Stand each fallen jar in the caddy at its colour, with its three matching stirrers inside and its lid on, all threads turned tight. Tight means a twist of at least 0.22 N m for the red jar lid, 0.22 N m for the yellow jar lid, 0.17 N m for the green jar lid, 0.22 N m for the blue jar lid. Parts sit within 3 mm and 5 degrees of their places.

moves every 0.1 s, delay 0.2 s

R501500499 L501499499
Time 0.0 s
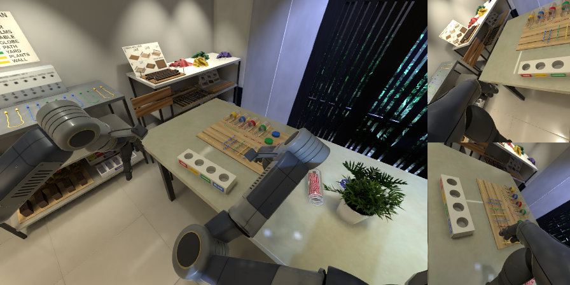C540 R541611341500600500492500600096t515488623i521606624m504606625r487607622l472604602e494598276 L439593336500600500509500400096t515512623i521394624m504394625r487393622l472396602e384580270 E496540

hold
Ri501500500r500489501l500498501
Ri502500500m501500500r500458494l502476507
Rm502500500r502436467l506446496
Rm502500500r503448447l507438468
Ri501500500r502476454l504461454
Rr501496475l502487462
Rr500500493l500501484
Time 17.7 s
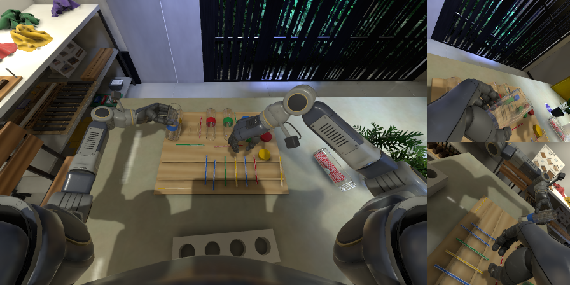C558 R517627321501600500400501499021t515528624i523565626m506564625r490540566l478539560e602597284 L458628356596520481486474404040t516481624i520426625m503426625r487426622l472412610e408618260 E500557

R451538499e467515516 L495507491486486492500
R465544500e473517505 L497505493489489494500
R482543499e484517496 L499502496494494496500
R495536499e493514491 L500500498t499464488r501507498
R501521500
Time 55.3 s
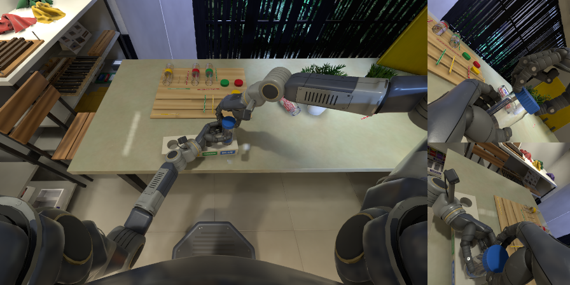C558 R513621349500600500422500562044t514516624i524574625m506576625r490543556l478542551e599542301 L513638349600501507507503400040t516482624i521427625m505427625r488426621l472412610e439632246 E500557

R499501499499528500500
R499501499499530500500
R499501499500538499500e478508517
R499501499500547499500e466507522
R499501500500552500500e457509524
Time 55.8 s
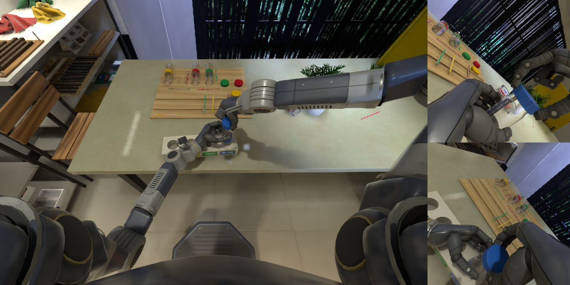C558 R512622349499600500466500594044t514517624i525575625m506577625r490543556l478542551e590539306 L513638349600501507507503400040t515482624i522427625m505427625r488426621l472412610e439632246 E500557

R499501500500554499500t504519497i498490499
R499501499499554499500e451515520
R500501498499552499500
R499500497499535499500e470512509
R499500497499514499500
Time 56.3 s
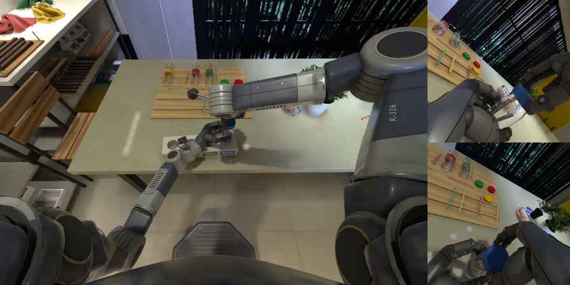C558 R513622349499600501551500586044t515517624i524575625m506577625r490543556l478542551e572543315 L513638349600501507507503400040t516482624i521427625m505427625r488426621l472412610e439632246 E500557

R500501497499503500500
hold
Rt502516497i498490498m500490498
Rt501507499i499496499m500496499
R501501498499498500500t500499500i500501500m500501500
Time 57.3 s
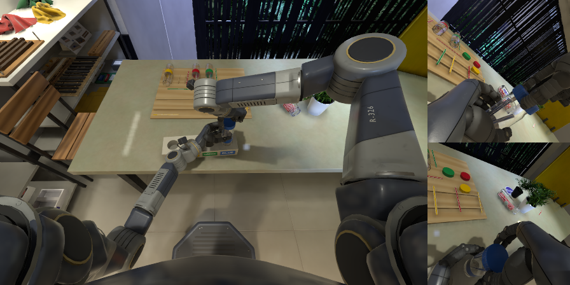C558 R513622349500600500571500570049t516515624i524578626m506580625r490543556l478542551e566546316 L513638349600501507507503400040t515482624i521427625m505427625r488426621l472412610e439632246 E500557

R501499499500449500500i499503500m500501500r500498507l501498506
R501499499500448500500l501499503e543493478
R500499499500449501500i500499500r500500503e538492477
R500499499500457501500r500500502l500500502e526489481
R500499500500467501500r500500502e513487487
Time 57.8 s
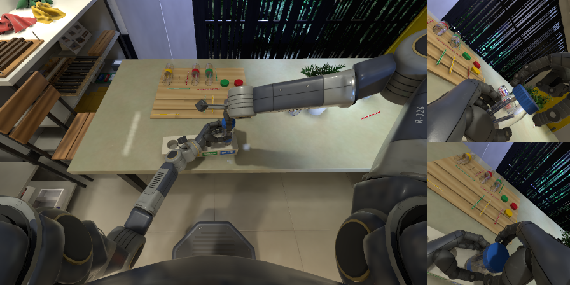C558 R513622348501600499481501598060t515510624i524585626m506584625r490541563l478540556e590539306 L513638349600501508508503400040t516482624i521427625m505427625r488426621l472412610e439632246 E500557

R500499501500472501500
R500499501501474500500r500500502l500500502
R501499501501475500500r500499501
R500499500500475500500e518535497
R499499500500474501500l501499501e520554497
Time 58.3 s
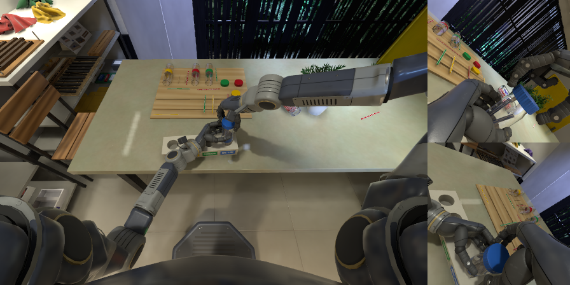C558 R513622349501600500429501570059t515510624i524584626m506584625r490541565l478540559e596537301 L513638349600501508508503400040t516482624i521427625m505427625r488426621l472412610e439632246 E500557

R500500499500474500500e514556497
R500500499501468500500e502561500 L499501499501500500500
R500500499500461500500e489560505
R500500499500456500500
R500500499501452499500
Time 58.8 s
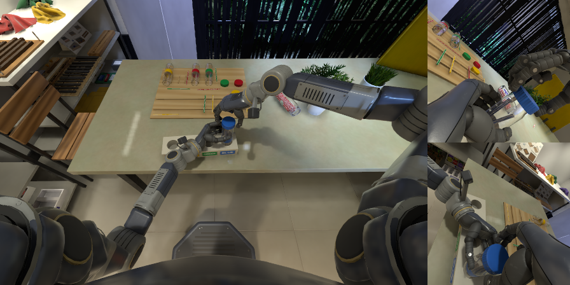C558 R513622349500600500403500523059t515510624i524584626m506584625r490540566l479539560e600568301 L513638349600501508508503400040t516482624i521427625m505427625r488426621l472412610e439632246 E500557

R499500499501449499500e459500527
R498500499500448499500
R499499500500458500500
R499498500500478500500
hold
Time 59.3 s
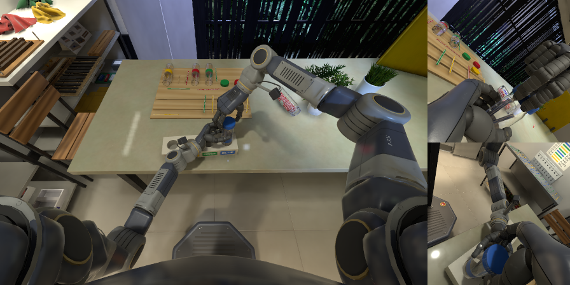C558 R513622348499600499422499437059t515510624i524584626m506584625r490540566l479539560e580571312 L513638349600501508508503400040t516482624i521427625m505427625r488426621l472412610e439632246 E500557

R501500499
hold
hold
hold
R500500500 Lt500463488
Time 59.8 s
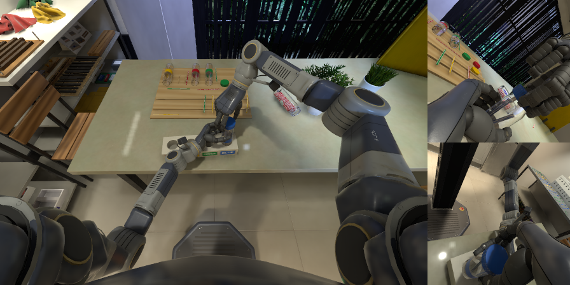C558 R513622349499600499430499429059t515510624i524584626m506584625r490540566l479539560e578570313 L513638349600501508508503400040t516482624i521427625m505427625r488426621l472412610e439632246 E500557

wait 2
Rt500504500i500497500m500496500
R500500499500502500500t500505500i500496500m500495500e502495500
R500500499500504500500t500505500i500495500m500495500e504496499
R500499499500505500500t500504500i500495500m500495500e504501498
R500499499500506500500t500504500i500495500m500495500
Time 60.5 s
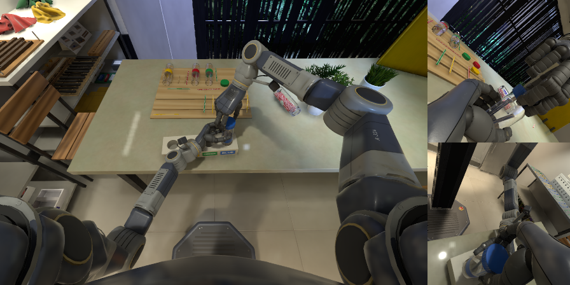C558 R513622349500600500428499431051t515514624i524580626m506579626r490540566l479539560e579569313 L513638349600501508508503400040t516482624i521427625m505427625r488426621l472412610e439632246 E500557

R500499499500511500500t500499500i500495500m500495500
R500500499501527499500t500501500i500499500m500499500
R501500499501542499500t501508499i499497499m500497498r500501499l500500499e537505480
R501500499500549500500t502517498i499494499m500494498r500500497l500500497e541500475
R501500499500551501500t502520496i499492498m500490497l501500497
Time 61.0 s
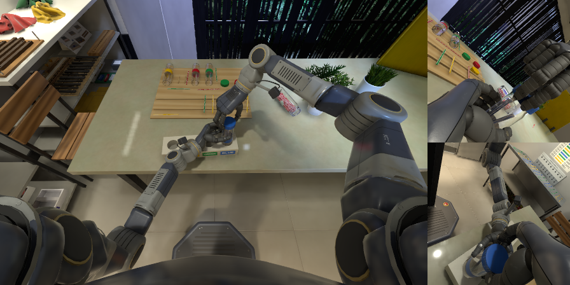C558 R513622349501600500406501465048t515514624i524577626m506577626r490540566l479539560e590571307 L513638349600501507507503400040t516482624i521427625m505427625r488426621l472412610e439632246 E500557

R500499499500546501500t502518497i499492499r500500497e527489481
R499499499501541501500t502518497i499490499m500488498r500500497l501501497
R499499500501538500500m499488497e511474494
R500499499500535500500r500500497e505478498
R500499499500534500500t502519497r500500497l500500498
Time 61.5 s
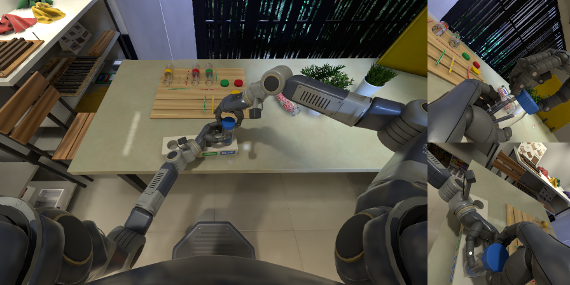C558 R513623349500600500408500540045t515517624i524576625m507577626r490540562l479539556e602567299 L513638349600501507507504400040t516482624i521427625m505427625r488426621l472412610e439632246 E500557

R500500499500535500500
R499500499500538500500m500489497r500501497l500500498
R499499499500540500500
R499499500500543500500
R500500500500548500500r499501499l500501499e464508524 L499501500
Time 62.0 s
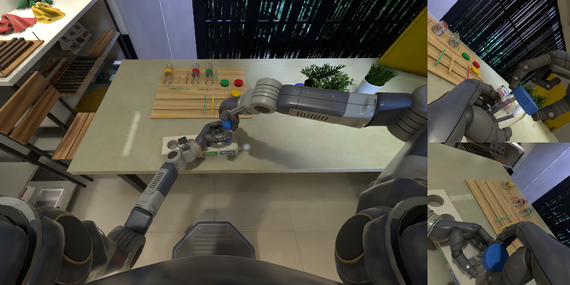C558 R513623349500600500460500592045t515516624i524576626m506576625r490541557l479540552e599560303 L513638349600501507507504400040t516482624i521427625m505427625r488426621l472412610e439632246 E500557

R500500499500551500500
R499499499500552499500e453509524
R499499499499552499500r500502499l500501499
R499500499499551499500e453504516
R500499498500536499500e467494510
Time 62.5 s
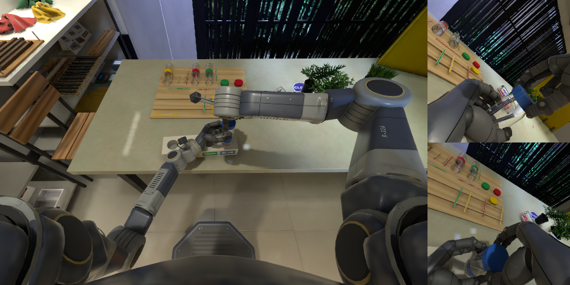C558 R513623349499600500551500586045t515516624i524575626m506576625r490542556l478541551e577565314 L514638349600501507507504400040t516482624i521427625m505427625r488426621l472412610e439632246 E500557

R500499498500515499500
hold
hold
hold
hold
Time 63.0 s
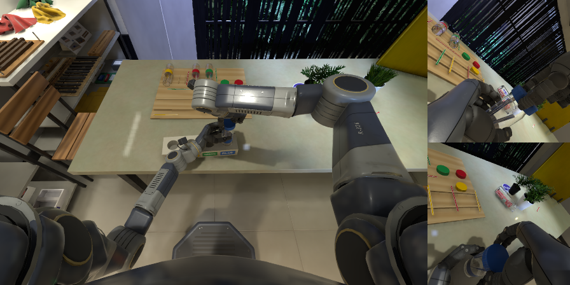C558 R513623349500600500576500565045t515516624i524575626m506576625r490543556l478542551e568565316 L514638349600501507507504400040t516482624i522427625m505427625r488426621l472412610e439632246 E500557

hold
R500498498
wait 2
R499498499500499500500t502517497i499492499m500490498e499494501
R499498499500498500500t501508499i500496499m500496499e500489501
R499498499500496500500t500499500i500501500m500501500e502491500
R499499499500491500500t500498500i500502500m500502500e506491499
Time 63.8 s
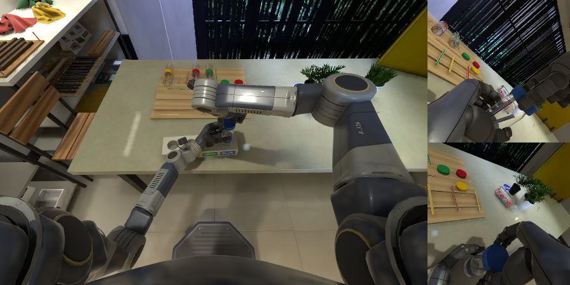C558 R513623349500600500575500566045t515516624i524576626m506576626r490543556l478542551e568562317 L513638349600501507507504400040t516482624i522427625m505427625r488426621l472412610e439632246 E500557

R500499499500476500500t499497500i500503500m500503500
R500499499500461500500t499496500i500503500m500503500
R501499499500454500500t499494500i500506500m500506500r500499502l500499501
R501500499500453500500t500496500m500504500r500498506l501498505
R501500499500453501500t500498500i500503500r500499505l500499504e543492477
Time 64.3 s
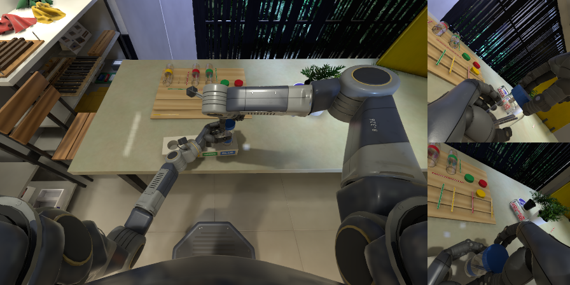C558 R513623349500600500539500592053t515512625i524580626m506580626r490543556l478542551e581558313 L514638349600501508508504400040t516482624i522427625m505427625r488426621l472412610e440632246 E500557

R500499499500454501500r500499503l500499503
R500499499500457501500r500498504l500500502
R500499499500459501500e523494482
R500499500500463500500l501500502
R500499501500467501500r500500502
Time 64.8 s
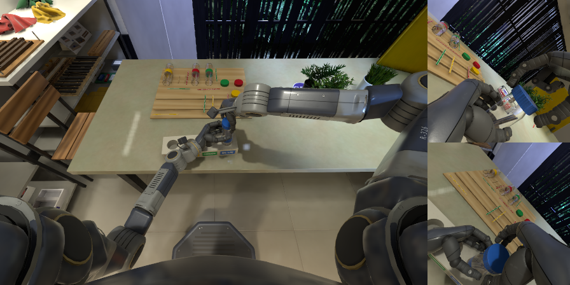C558 R513623348500600499455501589060t515509625i524584626m506584626r490540563l478540556e599554302 L513638349600501508508504400040t516482624i522427625m505427625r488426621l472412610e439632246 E500557

R500499500500468501500l500500502
R500499500500468501500r500501501l500500502
R499499500500467501500r500501501e499536500
R500500499500466500500e493543502
R500500499500461500500
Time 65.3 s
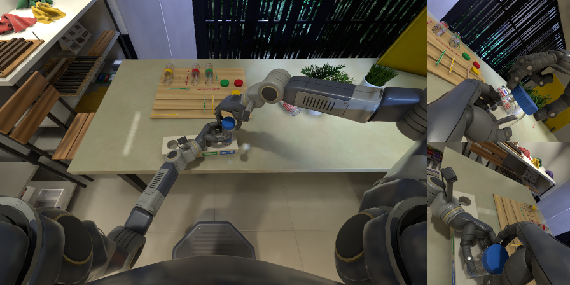C558 R513622349500600500411500545060t515509625i524584626m506584626r490540565l478540559e602562300 L513638349600501508508504400040t516482624i522427625m505427625r488426621l472412610e439632246 E500557

R500500499501457500500l501499501
R499500499501469500500
hold
R500499499500498500500
R500499499
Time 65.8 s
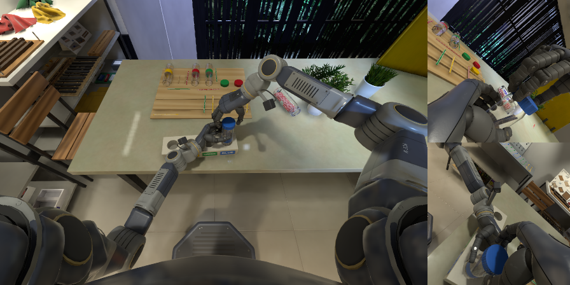C558 R513623349499600500401499484060t515509625i524584626m506584626r490540566l479539560e594573304 L514638349600501508508504400040t516482624i522427625m505427625r488426621l472412610e439632246 E500557

Rt500502500i500498500m500497500
R500500499500501499500t500505500i500496500m500495500
R500500499500502499500m500495500
R500500500500503500500t500504500i500496500m500494500
R500499500500504500500t500504500i500495500m500494500
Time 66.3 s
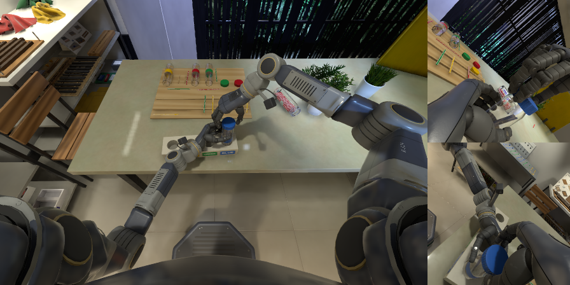C558 R513623349500600500401500485054t515512625i524581626m506580626r490540566l479539560e594572304 L513638349600501508508504400040t516482624i522427625m505427625r488426621l472412610e439632246 E500557

R499499499501506500500t500504500i500494500m500494500
R499499499501509500500t500499500i500494500m500499500e507496496
R500500499500521500500i500494500m500500499
R500500499500536500500t501512499i499494499m500493498r500500499l500500499e518487488
R501500499500540500500t503528494i498489497m500486495r500500497l500500498
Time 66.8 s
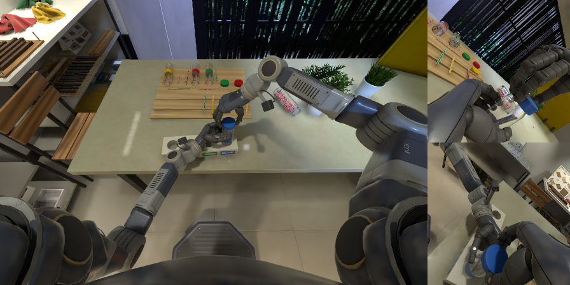C558 R513622349500600500400500499048t514513625i524575626m506576626r490540566l479539560e598571302 L513638349600501508507504400040t516482624i522427625m505427625r488426621l472412610e439632246 E500557

R500499499500538500500t504541488i498483495m499480493l501500497
R499499499500536500500i498482495m499480493r500500497
R499499499500535500500t504539488i498481495m499478493r500500497l501501497e498488503
R500499499500535500500r500500497
R500499499500537500500t503533491i498484496m500481494r500500497l500500498
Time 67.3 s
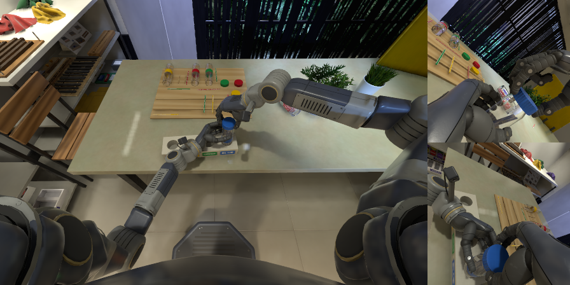C558 R513623349500600500423500564043t515516624i524574625m506575625r490540563l479539557e603561299 L514638349600501507507504400040t516482624i521427625m505427625r488426621l472412610e439632246 E500557

R499500499500541500500t503531491r500500497l500500498
R499500500500545500500t504536489i497482496m500479493l500500498e471507521
R499500499500547500500t504539487i497481495m499478492r500501497l500501498
R499499499500545499500l500501498e461506523
R500499498500537499500
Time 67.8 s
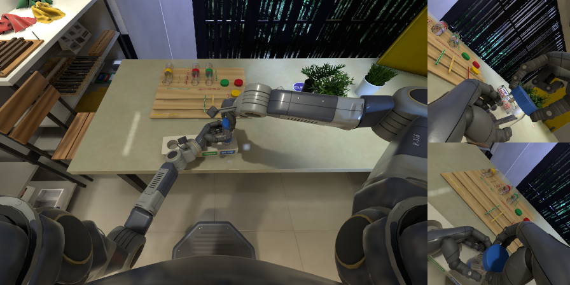C558 R513623349499600500480500598043t515516624i525574625m506575625r490540559l479540554e595563305 L513638349600501507507504400040t516482624i522427625m505427625r488426621l472412610e439632246 E500557

R500499498500530499500t506538488r499501499l500501499
R500499499499527500500e475505510
R500499499499526500500t510539488r499501499l500501499
R500499498499526499500e475503508
R500499498499527499500e475495508
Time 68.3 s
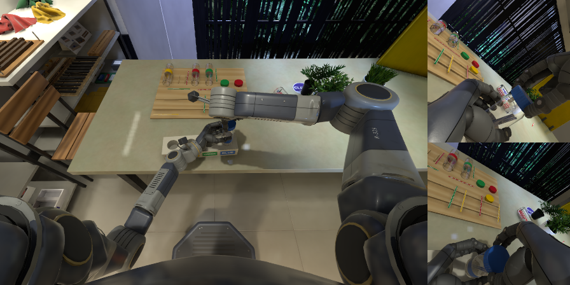C558 R513623349499600500549500587043t510516624i524572625m506576625r490541557l478541551e576568314 L514638348600501506506504400039t514481624i522427625m505427625r488426621l472412610e439632246 E500557

R500499498500527500500t512539487m499477492r500502499e478488507
R501499498500523500500e479485506
R502499499499514499500
Lt503468489i498520493r500507499
Rt511540487m498479493
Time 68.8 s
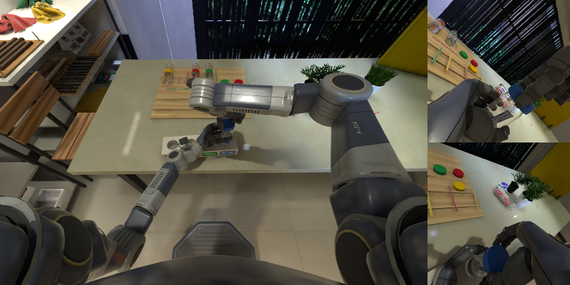C558 R512623349500600501581500558043t512516624i525572625m507575625r490543556l478542551e565563317 L515638348600501505505504400035t513478624i522429625m505428625r488426622l472412610e439632246 E500557

R500499499500500500500 L499499499500500500500
Lt505468490
Lt505467489i500523493m500512497r501507498
Rt503541487m500482494 Lt505470490i500523493r501508498
hold
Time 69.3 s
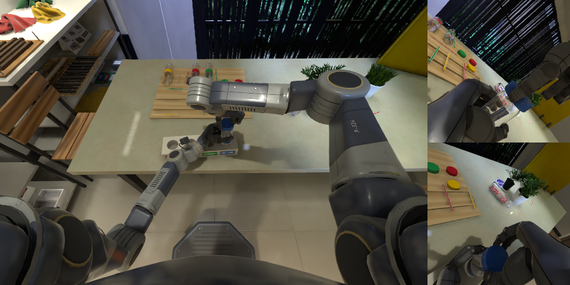C558 R512623348500600501582499557043t520514625i524572625m505572625r490543555l478542551e564563317 L516637347600501504504504400028t514473623i520430624m505430625r488427622l472412610e439632247 E500557

Rt499541487m501484495
R500500499500503500500e497495501
R500500499500508500500e495491501
R500500500500511501500t499541487e491489502
R501500500500511501500e491489502
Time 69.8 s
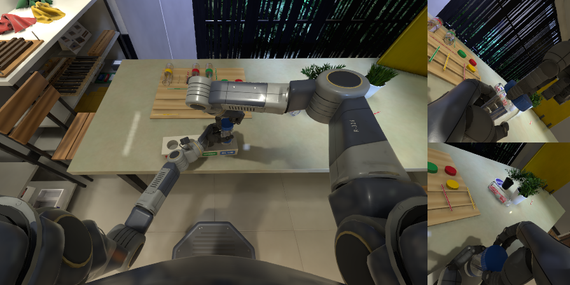C558 R512623348501600501584499554043t520514625i524572625m506572625r490543555l478542551e563560317 L516637347600501504504504400027t514473623i521431624m505431625r488427622l472412610e439631247 E500557

R501499499499508500500
hold
R501500500500501501500
hold
hold
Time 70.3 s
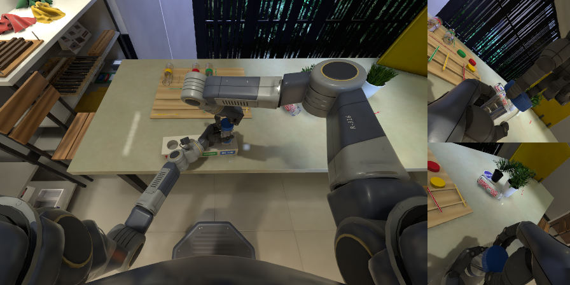C558 R512623348501600500591499542043t516514625i524572625m507573625r490543555l478542551e560558318 L517637347600501504504504400026t514472623i521431624m505432625r488427622l472412610e439632247 E500557

R500500499500504500500e498495499
R500500499499508500500e494489500
R500500500499511501500e493487500 Lt505473490i499522493r500508498
R501500500500512501500e493489500
R501500499500512501500i497484496m499481493e493492500
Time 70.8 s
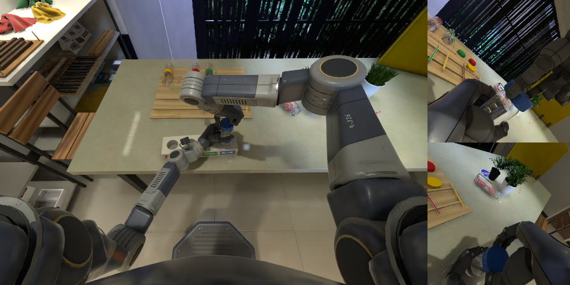C558 R512622348501600501593499537043t514514625i524571625m507573625r490543555l478542551e558555318 L517637347600501504504505400026t514472623i521431624m505432625r488428622l472412610e439632247 E500557

R501500499500512501500e492492500
R501500499499508501500
R501499499499504500500 Lt504475491r500508498
Lt504474491i500523492m500509497
R501500500
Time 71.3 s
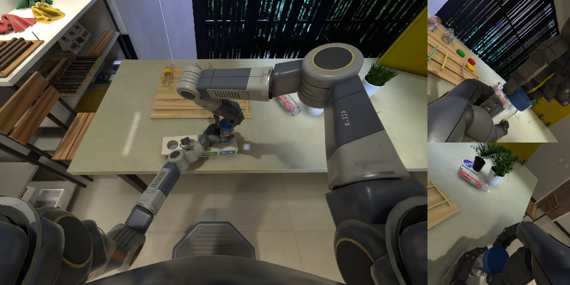C558 R512623348501600500598499518043t512514624i524571625m507573625r490543555l478542551e553551318 L517637347600501503503505400022t516470622i520433624m505434625r488429621l472412610e439632247 E500557

R501500500500500501500t508542487i498485496m499482494
hold
Rt508538490i498487497m499484495 Lt502476491i498521493
R502500500500500501500t503518497i499494499m500492498 Lt501489497i499509498m500503499r500503499
R503500500500499501500t499500500i500501500m501500500 L490501502t500501500i501500500m500499500r500499500
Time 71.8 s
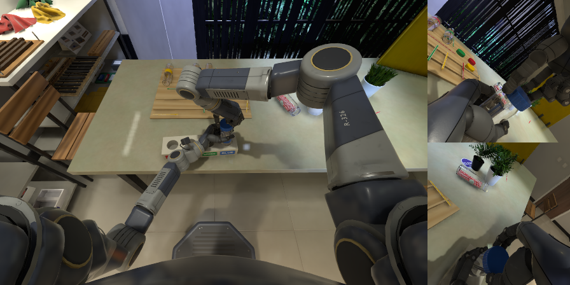C558 R512623348501600501598499517043t513514624i524571625m506573625r490543555l478542551e553551318 L517637347600501503503504400020t516470623i522434624m505435625r488430621l472412610e438632247 E500557

R504500501500497501500t499499500i500502500m500502500 L489501501t500502500i501499500m500498500r500498500l500498499
R504500501499494500500t500499500i500504500m500504500e506495499 L489501501499498500500t500502500i501498500m500497500r500497500l500497499
R503499501499481500500t500500499i500505500m500505500e511488498 L490501501t500502500i500498500m500498499r500497500l500495498
R502499500500464500500t501499499i500510500m500510500r500499502l500499501 L491500501t499509500i499491500m500490498r500493500l500492497
R502499499500454500500t501501499i500509500m500508500r500498506l501498505 L493500500t499514500i499486500m500488498r500491500l499489495
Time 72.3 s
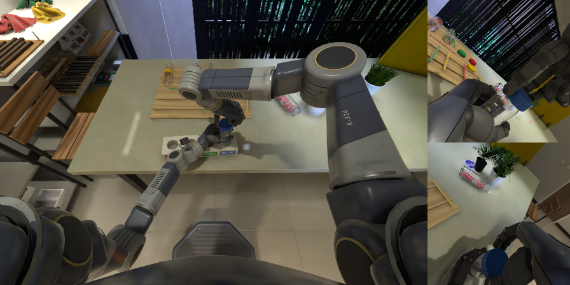C558 R513623349501600500597499526053t513506624i524573625m506575625r490543555l478542551e556548317 L516637347600500504504504400031t516475624i522429625m505429626r488425622l473412610e439632246 E500557

R501500498500451500500t500504500r500498504l500499504e534484492 L495500500499499501500t499514500i498485500m499487498r500491499l499491496
R500500499500451500500r500497504l500499503 L499499499t499509501i499494501m499493500r500496499l499495498
R500500499499452500500t500503501r500498504l500500502e540485486 Lt500502501i500502501m499499501r500500499l499499500
R501500498499466500500 Lt500498500i500505500m500502501r500502500l500501501
R500499498500485500500l501500502 Ll500503501
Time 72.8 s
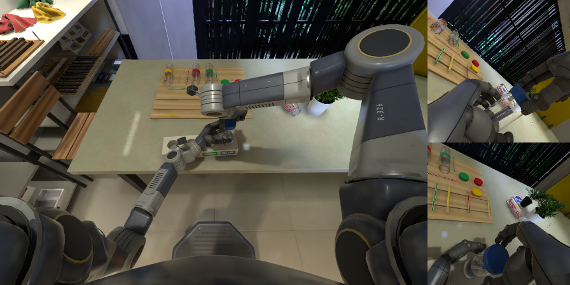C558 R513623349501600501544499590060t515508624i524583625m506584625r490540561l478540555e575541313 L514638348600501505505503400062t515491624i521414625m504415624r488415621l473404607e439632246 E500557

Rr500500502 Lm500502500l500505502
Rl500500502 Lm500501500l500504501
R500500499l500500502 Ll499503501
Rt500502500i500497500m500498500r500501501l500499502 Lt500498500i500503500m500502500r500502500l500501500
Rt500505500i500494500m500495500r500501501 L498500500500499500500t500495500i500505500m500505500r500505500l499501499
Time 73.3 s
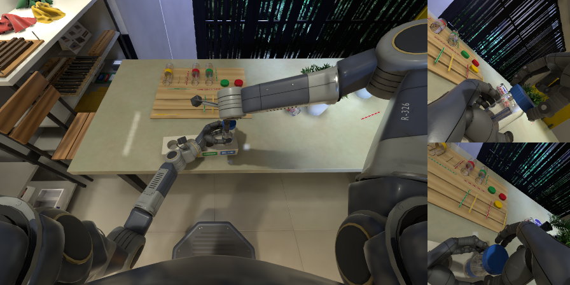C558 R513623349501600500523500597059t515509624i524583625m506584625r490539565l478540558e578539312 L514638348600501505505503400056t515489624i521418625m504418625r488417621l473412609e439632245 E500557

L494501502499498499500l500500499
Rt500505500i500495500m500495500 L494501502499498499500t500495500i500505500m500505500r500505500l499499499
Rt500504500i500496500m500495500 L497500500500499500500t500496500i500505500m500505500r500505500l499498498
Rt500504500i500496500m500495500 Lt500496500i500505500m500505500
Rt501500500i500501500m500501500 Lt500501500i500499500m500505500r500505500l499493498
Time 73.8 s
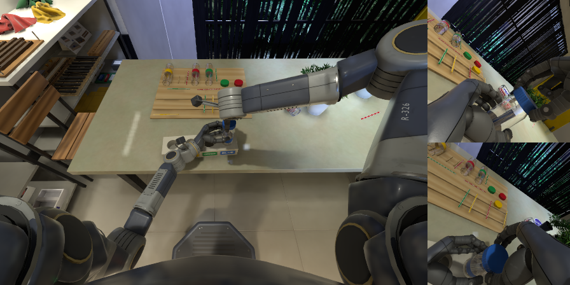C558 R513623349501600500523500597049t515514624i524577625m506578625r490540566l478539559e578539312 L512638349600500507507502400046t515484624i521424625m504423625r488423621l473417611e440632245 E500557

Rt501513498i499496500m500496499r500500499l501500499 Lt500490499i500505499m500502499r500505500l500498499
Rt502527494i499489498m500489497r500500497l501501497 L500500499t502475494i500512497m500505498r500504500l500501500
Rt503539488i498481496m499482494 Lt503461488i500519495m500508497r500504499l500503501
Rm499482494r500500497 Lt503462488i500519495m500510497r500505499l500502500
Rt503537488i498479495m499479493r500500497l501500498 Li499521495m501511497
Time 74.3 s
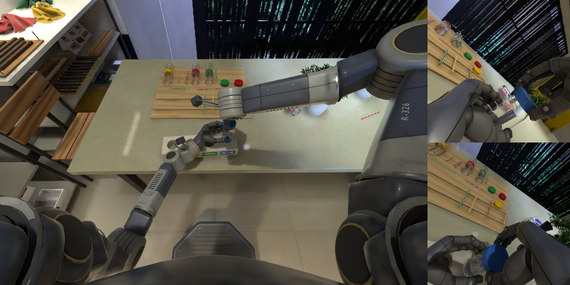C558 R513623349501600500523500597045t515516624i524576625m506577625r490540565l479539558e578539312 L512638349600501508508502400042t516483624i521426625m504426625r488427622l473414609e440632245 E500557

Rl500500498 Lt502463488l500501500
Rr500500497l500500498 Ll500501500
Rm500480494r500500497l500500498 Lm500511497
hold
Rr500501497l500501498 L500500500
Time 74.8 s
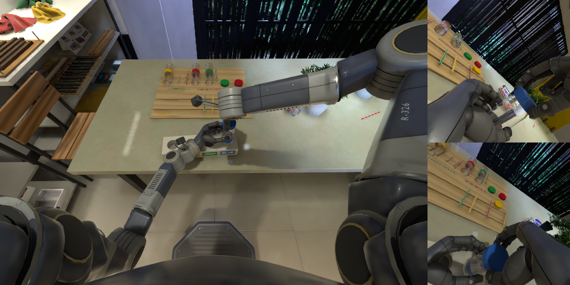C558 R513623349501600500523500597043t515517624i524575625m506576625r490540560l479540554e578540312 L512638349600501507507502400041t516482624i521426625m504426625r488427622l472417610e440632245 E500557

R501500499
hold
Rt502537488r500501499l500501499
hold
R500500499500501500500
R500500499500505500500r499501499
R500500499500508500500
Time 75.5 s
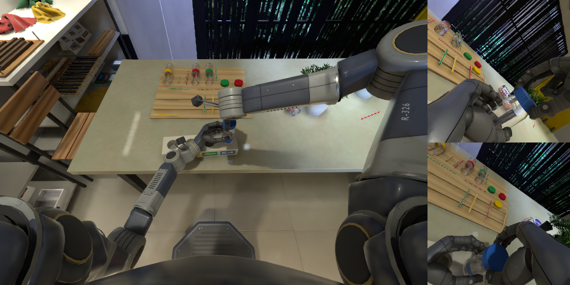C558 R514623349501600500524500597043t515518624i524575625m507576625r490542557l478542552e578540312 L512638349600501507507502400041t516482624i521426625m504426625r488427622l473417610e440632245 E500557

R500500499500509500500
R500500499500509500500
R500500499500510500500t506537488r500501500l500500499
R500500499500509500500e492500503
R501500499500506500500t510537488m498479493
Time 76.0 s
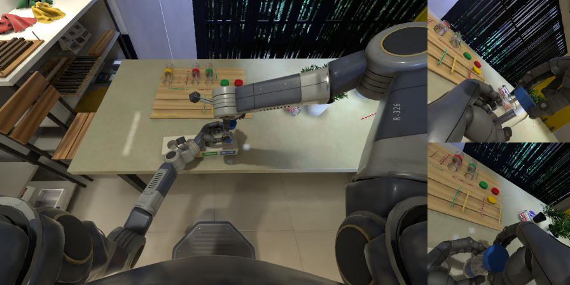C558 R513623349500600500539500592043t510518624i525574625m507577625r490542556l478542551e574541313 L512638349600501507507502400041t516482624i521426625m504426625r488427622l473417610e440632246 E500557

R501500499500504500500
R501500498500504500500t512538488
R501500498500504500500
R500500499500504500500t514538488m498478493
R500500499500504500500
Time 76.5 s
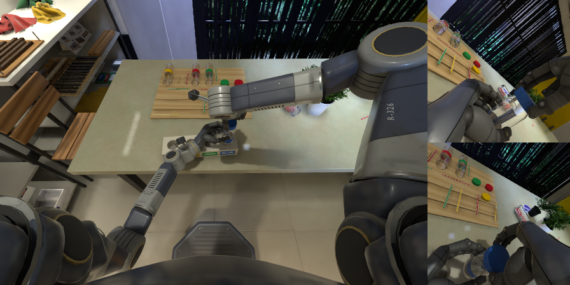C558 R514623349500600501546499589043t509518624i525574625m507577625r490543556l478542551e572541314 L512638349600501506506503400041t515481624i521426625m504426626r488426622l473417610e439632246 E500557

R500500499499505500500
R501500499499505500500t515538487i496481495
R501500499500505500500
R499500498500504501500 Lt502464488r501506498l500501500
R499500498500504501500
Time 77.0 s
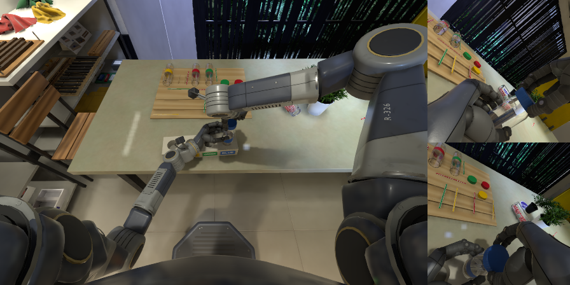C558 R514623349501600501551499586043t513517624i524574625m506576625r490543556l478542551e571542315 L512639349600501506506502400039t516481624i520427625m504426625r488427622l472417610e440632246 E500557

R499500498500504500500
hold
R499500499
Rt513538488
hold
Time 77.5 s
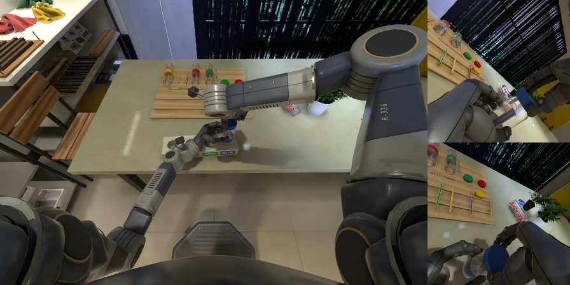C558 R514623349501600501554499584043t513518624i524574625m506577625r490543556l478542551e570543315 L512639349600500506506502400039t516480624i520427625m504427625r488428621l473418610e440632246 E500557

Rt508524495i498488498m500487497 L502500499t500478494i500512497m500506498r500503500
R499499499t501504500i500498500m500498500 L501500499t500496500i500502500m500501500r500501500
R499498499t500499500i500501500m500501500 L501500499t500501500i500499500m500499500r500499500l500499500
R499497499t500498500i500502500m500502500 L500500499t500502500i500497500m500497500r500497500l500497500
Rt501497500i500503500m500503500 Lt500502500i500496500m500496500r500496500l501498500
